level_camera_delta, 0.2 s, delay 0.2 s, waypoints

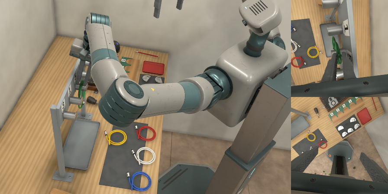R 170 611 1182, 0 100 0, 74 0 68, 128. L -150 776 869, -23 97 2, -97 -23 10, 15. Camera 1173, 8 69 72, 99 -12 0

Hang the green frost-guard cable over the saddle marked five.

R500500500500500500500 L500485500500500499501
